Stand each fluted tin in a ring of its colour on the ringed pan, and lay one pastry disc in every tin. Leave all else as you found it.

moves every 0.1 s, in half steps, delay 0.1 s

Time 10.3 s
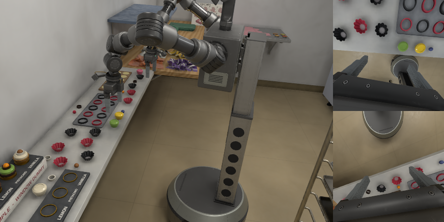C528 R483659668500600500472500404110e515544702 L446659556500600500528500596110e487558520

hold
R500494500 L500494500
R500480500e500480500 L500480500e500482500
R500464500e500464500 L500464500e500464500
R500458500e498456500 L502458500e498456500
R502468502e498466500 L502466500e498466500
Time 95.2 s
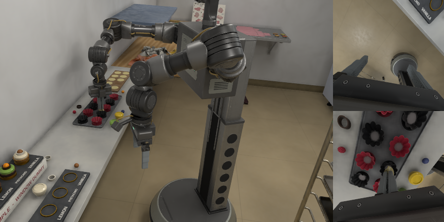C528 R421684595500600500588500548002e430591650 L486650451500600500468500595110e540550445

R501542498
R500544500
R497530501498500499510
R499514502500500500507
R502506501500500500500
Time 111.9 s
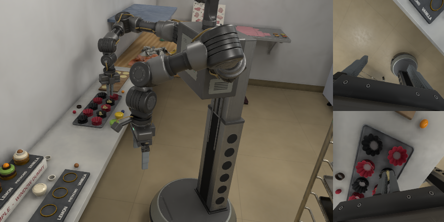C528 R425683642500600500588500548008e442588694 L486651451500600500468500595110e540550445

R492500618
R492500614
R494500615
R493500616
R493500616
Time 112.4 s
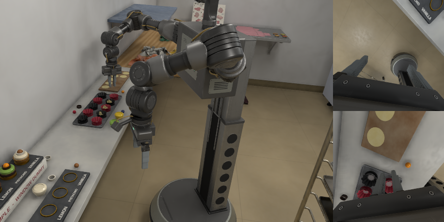C528 R424682671500600500588500548018e457589715 L486651451500600500468500595110e540550445

R492500618
R493500616e552500540
R493500616e546502533
R492500614e539504525
R494500615e533502523
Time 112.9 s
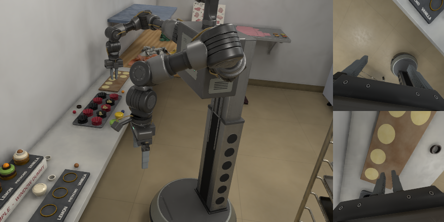C528 R422682701500600499588500548018e471590727 L486650451500600500468500595110e540550445

R491498616
R493500616
R493502616
R493502616
R492504614
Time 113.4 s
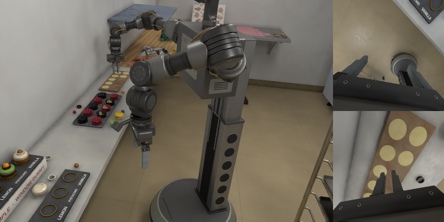C528 R420683730500600499588500548018e476591731 L486651451500600500468500595110e540550445

R493506607
R492510585
R495510562
R496508531502498501500
hold
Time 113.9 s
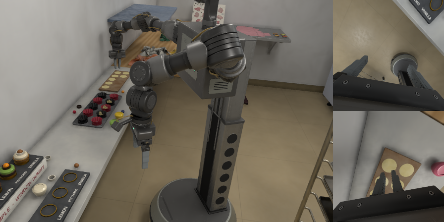C528 R419684754500600499588500548018e469593726 L486650451500600500468500595110e540550445

R500500500
hold
hold
R501518498
R501536498
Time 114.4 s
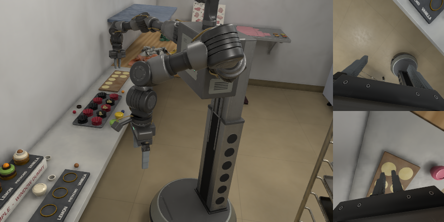C528 R418685756500600500587500548018e468594725 L486651451500600500468500595110e540550445

R503540499
R500530500
R500520500
R500512500500500500482
R500508500
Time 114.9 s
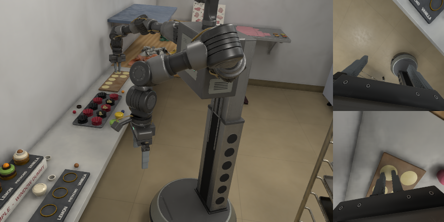C528 R419693755500600500587500548018e467598724 L486651451500600500468500595110e540550445

R500504500
hold
hold
hold
hold
R500476496500500500507
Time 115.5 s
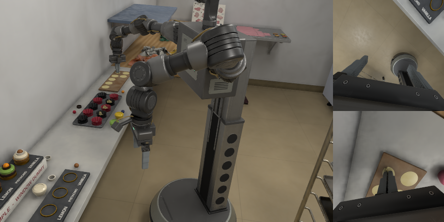C528 R419693755500600500588500548002e467598724 L486651451500600500468500595110e540550445

R500452487
R497442452
R494450415
R491468389
R490486382
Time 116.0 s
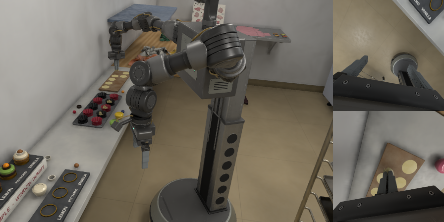C528 R418684746500600500588500548002e472592728 L486650451500600500468500595110e540550445

R491498380
R490502378
R492502378
R492500378
R492498378e459492469 Le500500500
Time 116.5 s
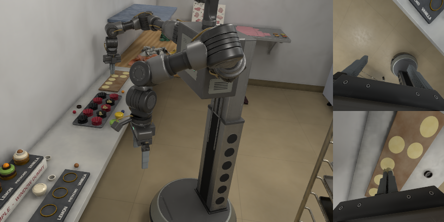C528 R415682716500600501587500548002e471591727 L486650451500600500468500595110e540550445

R491500380e454490462
R489500379
R491500380
R490500378
R490500382
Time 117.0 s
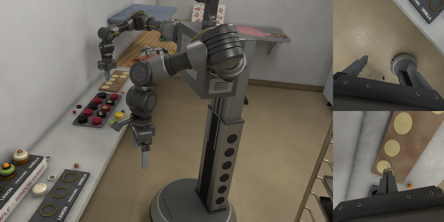C528 R413682686500600501587500548002e459590717 L486651451500600500468500595110e540550445

R491504385
R491506389e446500432
R494510411
R495508436
R499506466
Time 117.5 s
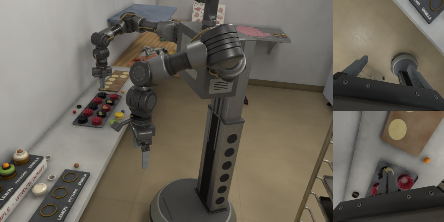C528 R410683658500600501587500549002e446591701 L486651451500600500468500595110e540550445

hold
hold
hold
R500500500
R500512500500500500490
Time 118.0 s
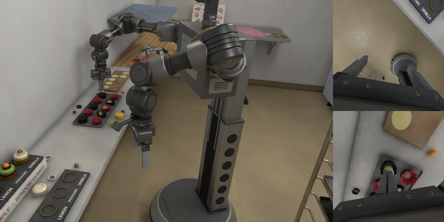C528 R410684654500600500588500548002e444591698 L486650451500600500468500595110e540550445

R498532499
R500544500
R500536500
R500524500500500500510
R500510500500500500507
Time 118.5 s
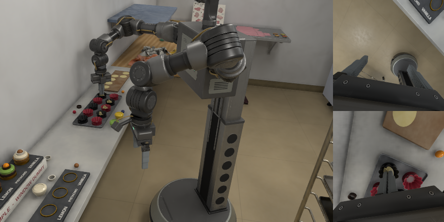C528 R410691653500600500588500548002e443595697 L486651451500600500468500595110e540550445

hold
R500500500
hold
hold
hold
hold
